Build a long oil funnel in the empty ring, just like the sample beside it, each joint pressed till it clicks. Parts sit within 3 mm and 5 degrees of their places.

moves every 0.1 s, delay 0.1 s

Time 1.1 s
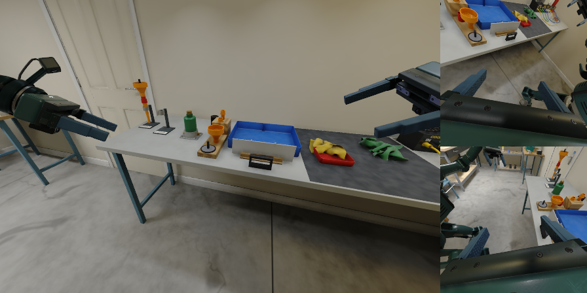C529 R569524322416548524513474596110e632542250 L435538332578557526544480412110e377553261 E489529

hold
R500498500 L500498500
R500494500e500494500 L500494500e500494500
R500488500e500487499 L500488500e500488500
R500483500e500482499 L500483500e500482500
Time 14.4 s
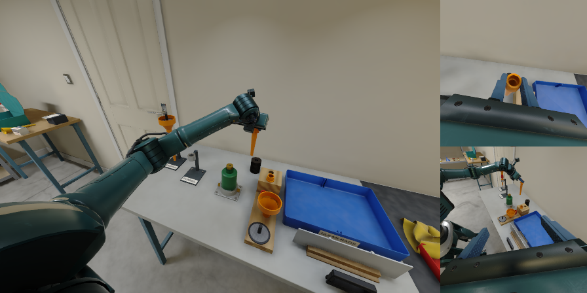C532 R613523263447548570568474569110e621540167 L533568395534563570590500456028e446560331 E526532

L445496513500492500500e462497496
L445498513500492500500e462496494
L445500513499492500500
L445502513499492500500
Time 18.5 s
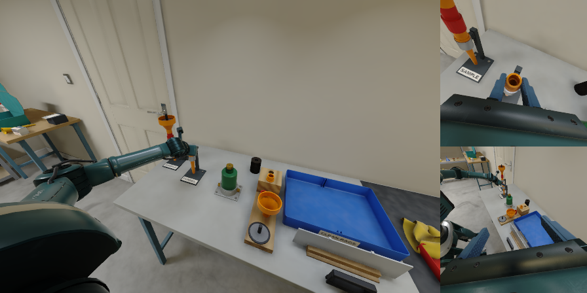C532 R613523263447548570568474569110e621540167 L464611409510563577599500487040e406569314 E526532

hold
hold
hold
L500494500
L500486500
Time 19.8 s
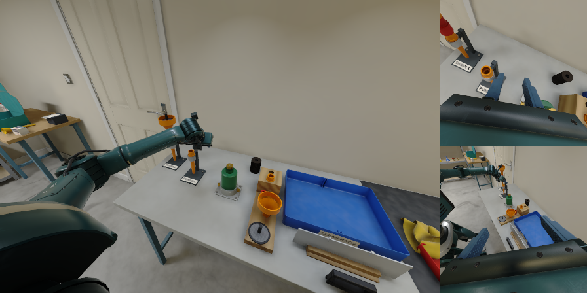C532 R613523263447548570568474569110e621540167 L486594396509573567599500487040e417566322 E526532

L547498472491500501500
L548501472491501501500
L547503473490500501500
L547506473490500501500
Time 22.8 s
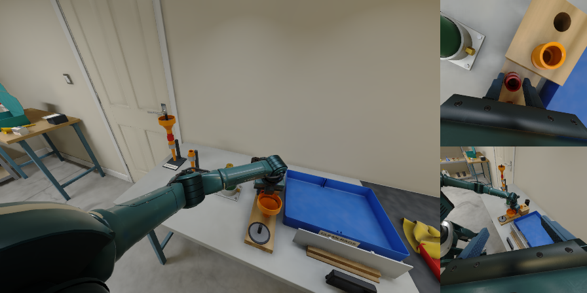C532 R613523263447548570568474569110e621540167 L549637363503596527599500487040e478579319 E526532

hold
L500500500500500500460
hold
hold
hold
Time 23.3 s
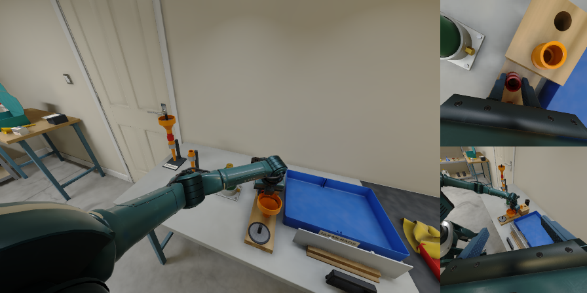C532 R613523263447548570568474569110e621540167 L549637363503596527599500487029e478579319 E526532

hold
hold
L500496500
L500491500
L499480500
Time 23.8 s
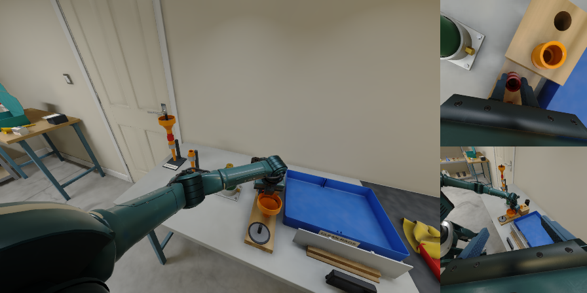C532 R613523263447548570568474569110e621540167 L549636363503596527599500487028e478579319 E526532

L499468500
L498458502
L496452503
L490449505
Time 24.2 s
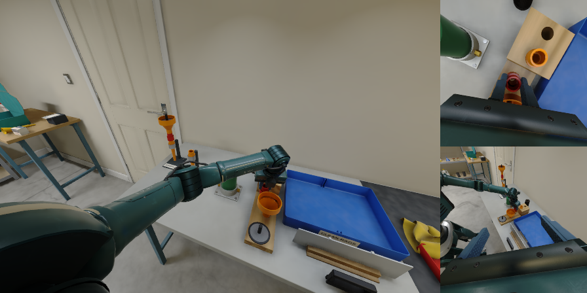C532 R613523263447548570568474569110e621540167 L549621363504596527599500487028e476572323 E526532

L484450508
L477455512e484484510
L471460516e480487509
L465467519
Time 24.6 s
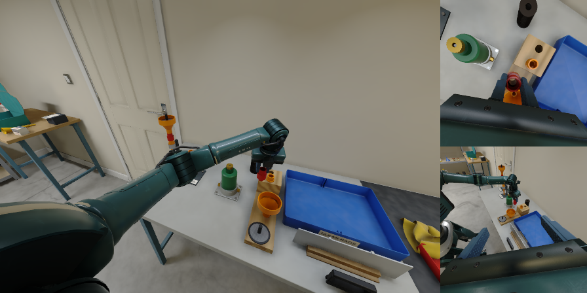C532 R613523263447548570568474569110e621540167 L541600367504596527599500487028e469565328 E526532

L461472522
L458479524
L456485524
L454490525
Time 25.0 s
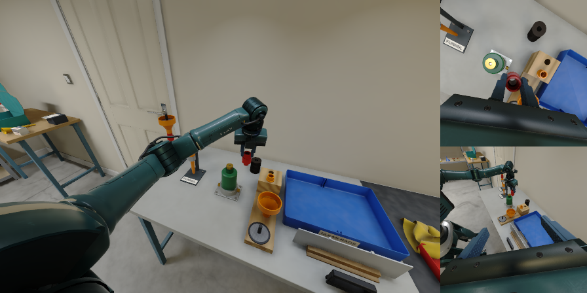C532 R613523263447548570568474569110e621540167 L524589377504596527599500487028e456561331 E526532

L453494525
L453498525
L454501525
L453503526
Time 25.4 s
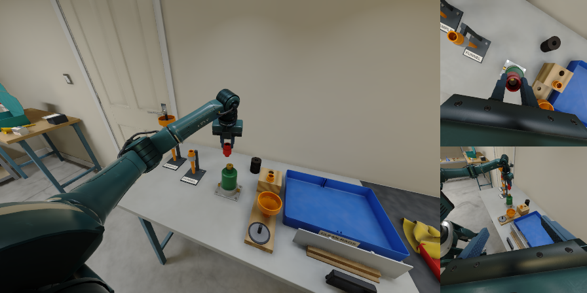C532 R613523263447548570568474569110e621540167 L504587388504596527599500487028e443559331 E526532

L453506526
L455507525
L457508524
L462508521
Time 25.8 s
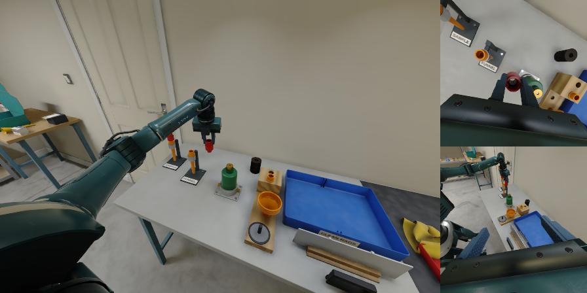C532 R613523263447548570568474569110e621540167 L484590399504596527599500487028e433558330 E526532

L468508517
L477506512
L485503508
L492501504
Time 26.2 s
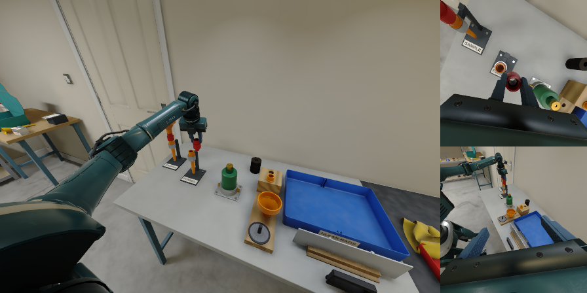C532 R613523263447548570568474569110e621540167 L471593405504596527599500487028e430558329 E526532

hold
hold
hold
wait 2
L496501503
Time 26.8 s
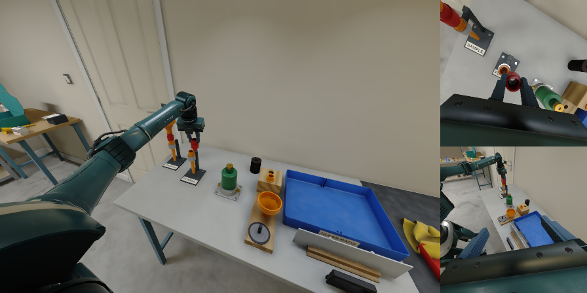C532 R613523263447548570568474569110e621540167 L470593406503596527599500487028e430558329 E526532

L492503505
L487505508
L484507509
L489508506
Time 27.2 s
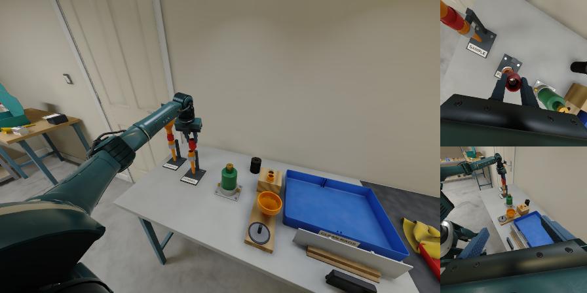C532 R613523263447548570568474569110e621540167 L465595409503596527599500487028e429558329 E526532

L495510502
L499509501
L500507500
L501504500
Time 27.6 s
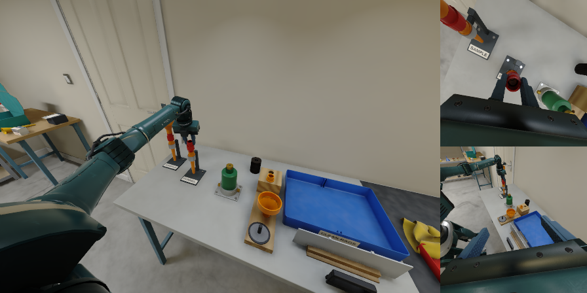C532 R613523263447548570568474569110e621540167 L464599410503596527599500487028e429559328 E526532

L500502500
hold
hold
L500502500
L500504500
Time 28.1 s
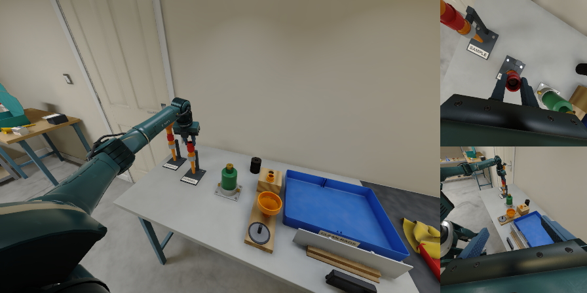C532 R613523263447548570568474569110e621540167 L464599410503596527599500487028e429559328 E526532

L500506500
L500507500499500500500
L500507500
L500510500498500501500
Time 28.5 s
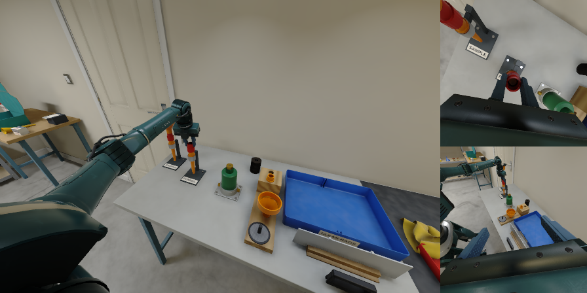C532 R613523263447548570568474569110e621540167 L464601410504596527599500487028e429560329 E526532

L500513500497500501500
L500515500
L500516500
L500517500
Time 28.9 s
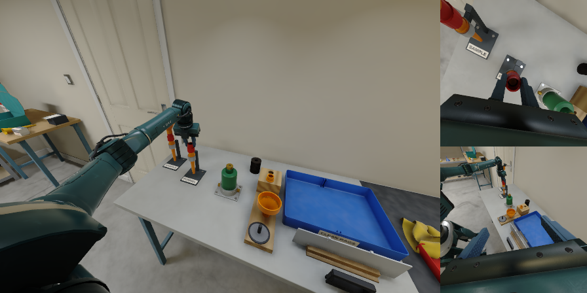C532 R613523263447548570568474569110e621540168 L464601411503596526599500487028e430560329 E526532

hold
L500517500
L500517500497500500500
hold
hold
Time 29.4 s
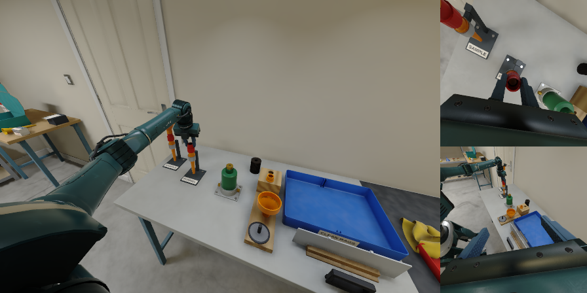C532 R613523263447548570568474569110e621540168 L464601411503596527599500487028e430560330 E526532

L500511500499500500500
L500505500
L500501500500500500500
L500497500
L500496500
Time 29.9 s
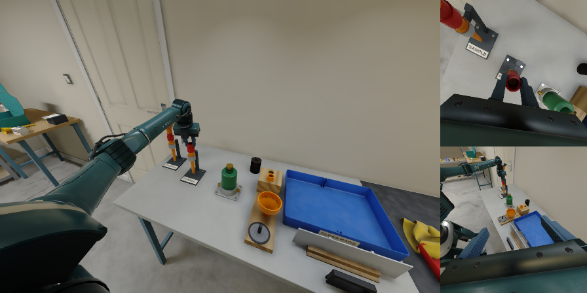C532 R613523263447548570568474569110e621540167 L464601410503596527599500487028e429559328 E526532

hold
hold
hold
L500502500
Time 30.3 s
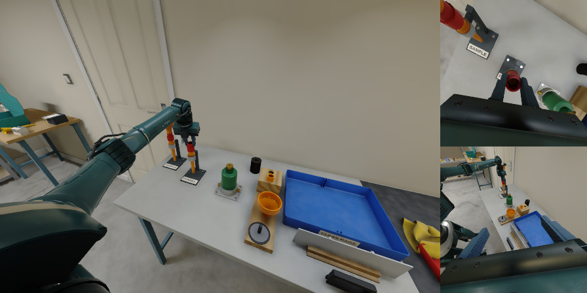C532 R613523263447548570568474569110e621540167 L464600410503596527599500487028e429559328 E526532

L500504500
hold
hold
hold
L500501500500500500520
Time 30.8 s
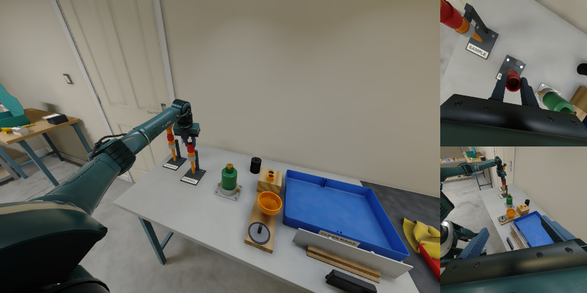C532 R613523263447548570568474569110e621540167 L464601410503596527599500487028e429560328 E526532

hold
hold
hold
hold
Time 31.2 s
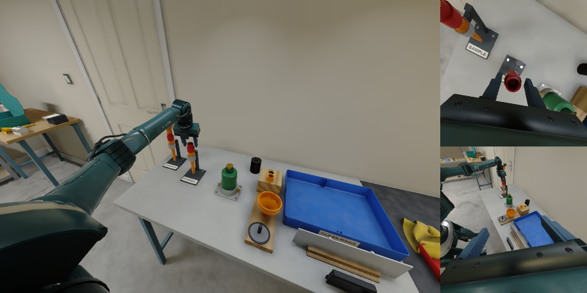C532 R613523263447548570568474569110e621540167 L464601410503596527599500487048e429560328 E526532

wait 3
L500493500500500500540
L500486499500500500540
L503478498501502499540
L507474494502503499540
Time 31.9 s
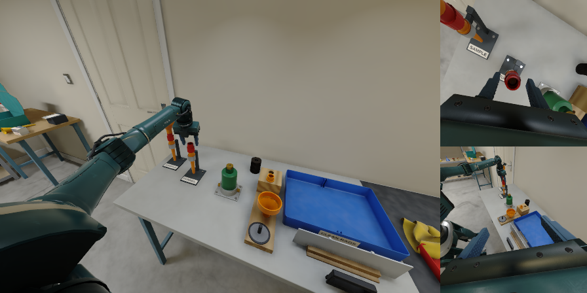C532 R613523263447548570568474569110e621540167 L464597410503596527599500487064e429558328 E526532

L518475484503505498540e492502497
L529482474504507498533e489507495
L536490467505508498500
L540496464505509497500
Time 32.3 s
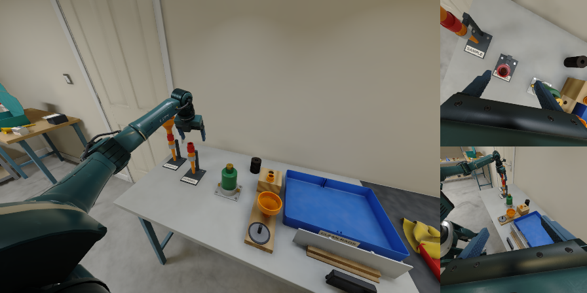C532 R613523263447548570568474569110e621540167 L473588402508594532598499479100e424559327 E526532

L542502463505510496500
L542505464506511496500
L542507464506512496500
L542508464506512496500
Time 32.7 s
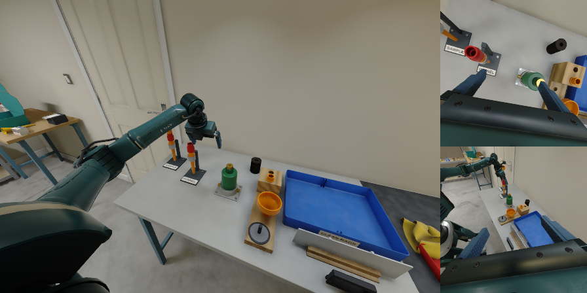C532 R613523263447548570568474569110e621540167 L491588386519590538593496464110e422564324 E526532

L542510464507512496500
L542511465507513495500
L542513465506513495500
L541514465506512496500
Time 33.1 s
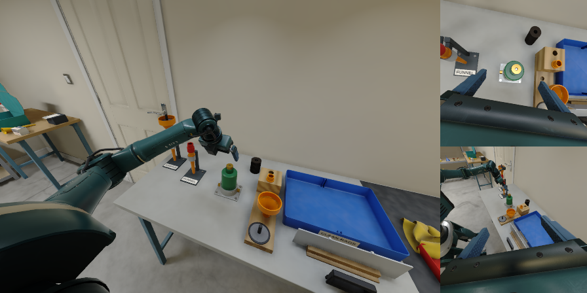C532 R613523263447548570568474569110e621540167 L509592370532585543585495447110e424570323 E526532

L541516466507512496500
L541518467507512496500
L541520468506511496500
L540522469506510496500
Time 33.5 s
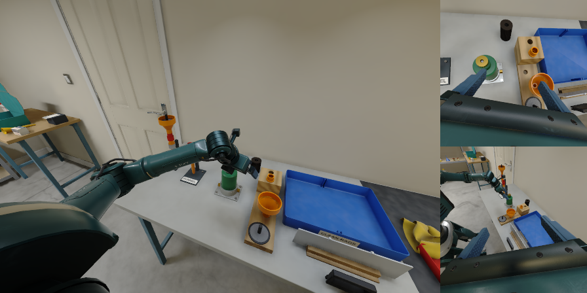C532 R613523263447548570568474569110e621540167 L526600356544578544574497433110e431578322 E526532

L537526472506509497500
L534528475505508497500
L528527481503507498500
L520524488502505498500
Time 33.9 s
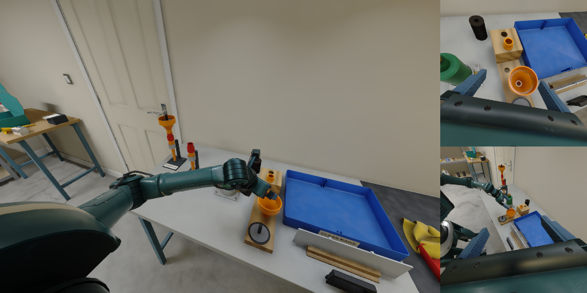C532 R613523263447548570568474569110e621540167 L542611344553573544564499424110e440586320 E526532

L512517494502503499500
L506511497501502499500
L503505499
hold
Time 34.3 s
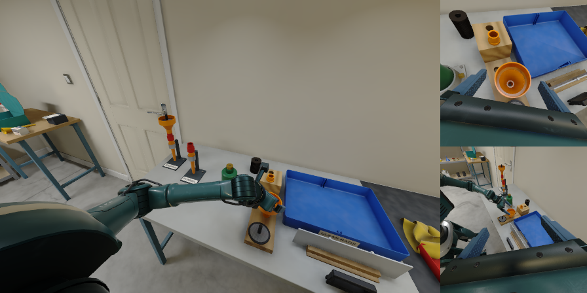C532 R613523263447548570568474569110e621540167 L547617341556571543561500421110e441589318 E526532

hold
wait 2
L502506502
L504513503
L507520505
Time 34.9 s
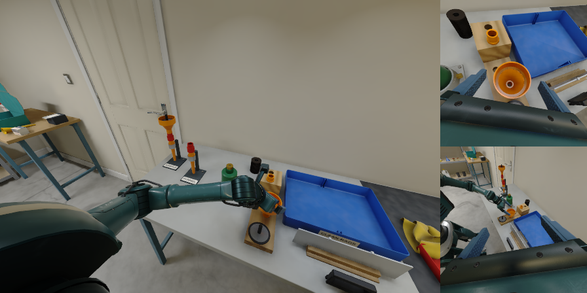C532 R613523263447548570568474569110e621540167 L547619342556571543561500421110e442590317 E526532

L509524507
L508520506
L505513503
hold
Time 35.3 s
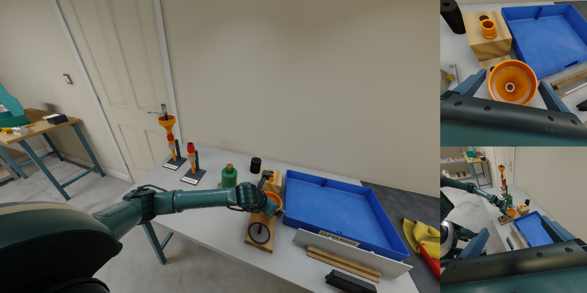C532 R613523263447548570568474569110e621540167 L551628344556571543561500421110e445593315 E526532

L500502500
hold
hold
L500500500500500500460
L500499500500500500460
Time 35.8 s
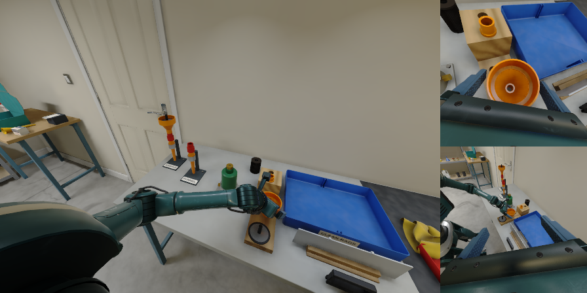C532 R613523263447548570568474569110e621540167 L551629344556571543561500421110e445593315 E526532

L500499500500500500460
L500500500500500500460
L500500500500500500460
L500500500500500500490
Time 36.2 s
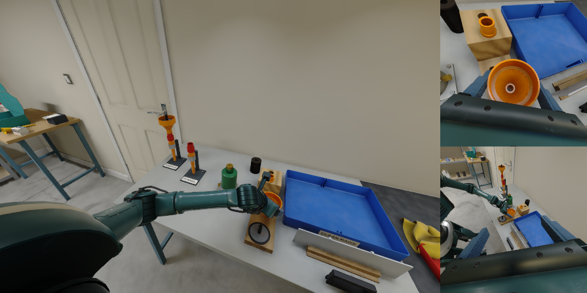C532 R613523263447548570568474569110e621540167 L551629344556571543561500421087e445593315 E526532

L500499500500500500490
L500494500500500500490
L500486500
L500474501500498500500e502489509
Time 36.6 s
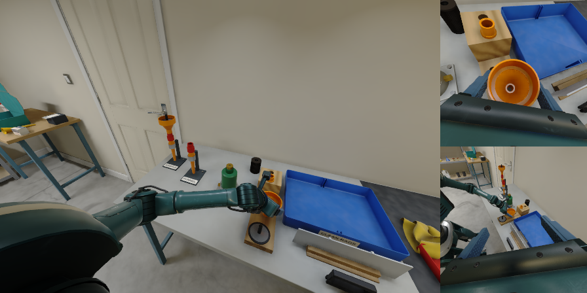C532 R613523263447548570568474569110e621540167 L551626344556571543561499421087e445592316 E526532

L498463502500497500500
L493455506500495500500
L487452510500493500500
L481453515500492500500
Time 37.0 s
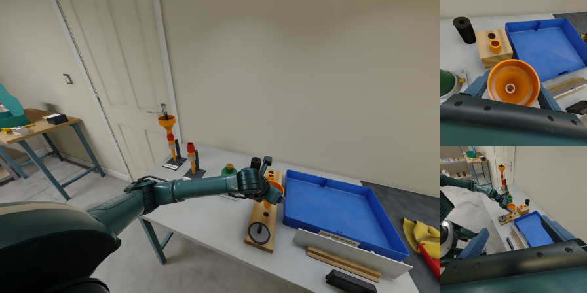C532 R613523263447548570568474569110e621540167 L548608347553571547567499425087e445585321 E526532

L475458520500491500500
L470463524500491500500
L466467526500490500500
L463471529500490500500
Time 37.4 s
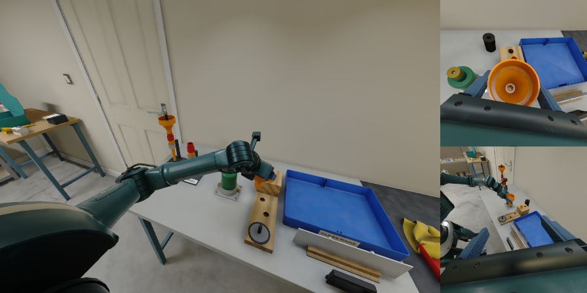C532 R613523263447548570568474569110e621540167 L535591356546571554576499435087e439578324 E526532

L462475530500489501500
L461478531500489501500
L459480532501489500500
L458483532501489500500
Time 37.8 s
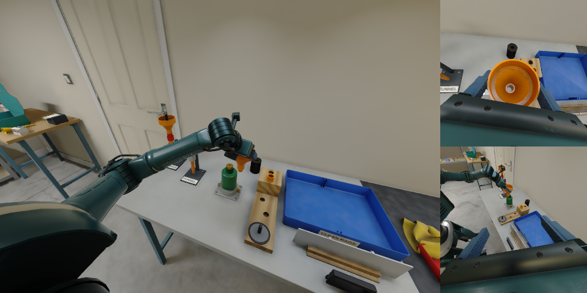C532 R613523263447548570568474569110e621540167 L518581370537571560585500448087e430572325 E526532

L457485532500488500500
L458488532500489500500
L457489533500489500500
L457491533500489500500
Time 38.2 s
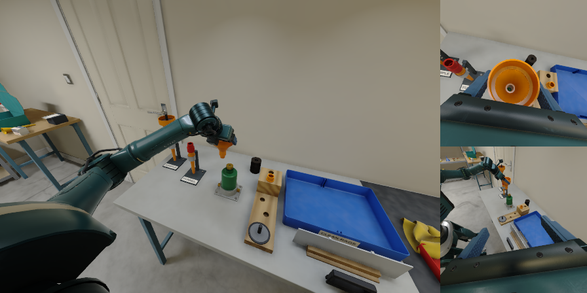C532 R613523263447548570568474569110e621540167 L500576384526571566593500463087e421567323 E526532

L457493532500490500500
L456495532500490500500
L457496532501491500500
L458499532501492500500
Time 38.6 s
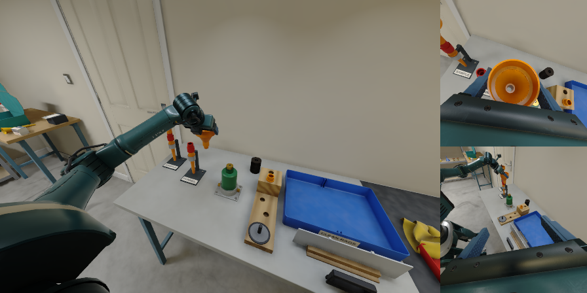C532 R613523263447548570568474569110e621540167 L481574398516571569597500477087e415564321 E526532

L460501530500493500500
L467503525500494500500
L474503519500495500500
L483503513
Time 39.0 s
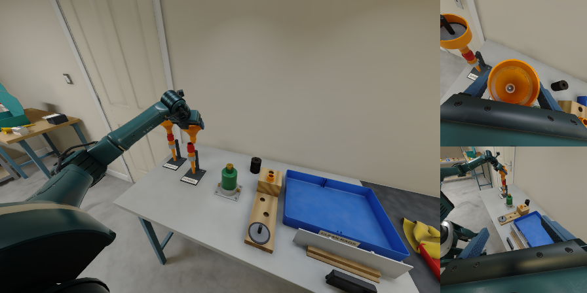C532 R613523263447548570568474569110e621540167 L467575409510571570599500486087e413563320 E526532

L490501508
L495501504501499501500
hold
L500500499500500500500
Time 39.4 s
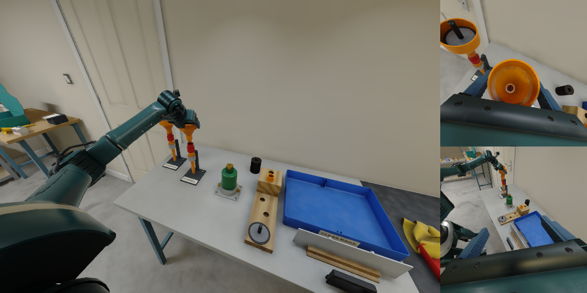C532 R613523263447548570568474569110e621540167 L464575412509570570599500487087e412563320 E526532

hold
hold
hold
L501503500
L501506500499500499500
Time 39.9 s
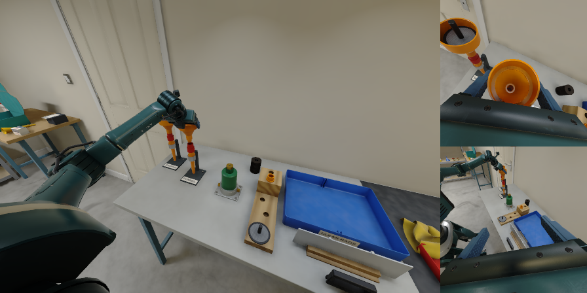C532 R613523263447548570568474569110e621540167 L464575411509571570599500487087e412563320 E526532

L501508500
L500508500
L500508500
L500506500
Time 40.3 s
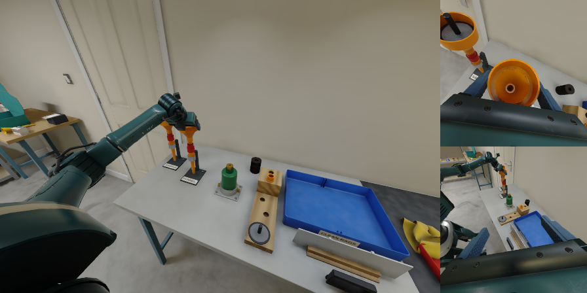C532 R613523263447548570568474569110e621540167 L464579411510571570599499487087e412564319 E526532

L500503500
hold
hold
L500502500
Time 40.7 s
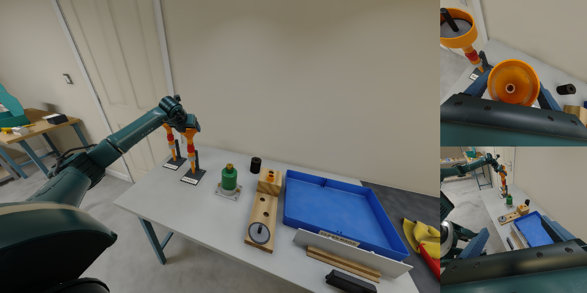C532 R613523263447548570568474569110e621540167 L464580411510571570599499487087e412564319 E526532

L500505500
L500507500
L500507500
L500507500498500500500
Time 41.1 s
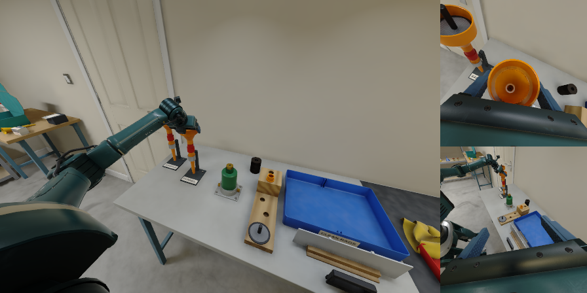C532 R613523263447548570568474569110e621540167 L464581412510571570599499487087e411565319 E526532

L500510500
L500513500497500500500
L500515500
L500517501496500501500
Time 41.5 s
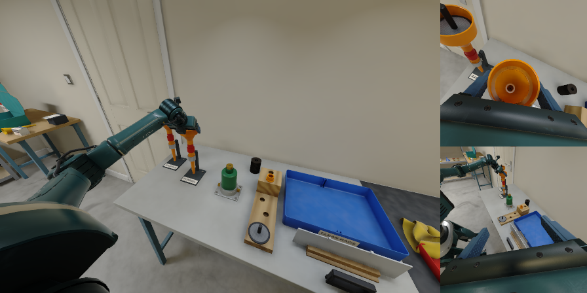C532 R613523263447548570568474569110e621540167 L464582412510571570599499487087e411565320 E526532

hold
L500518500
hold
hold
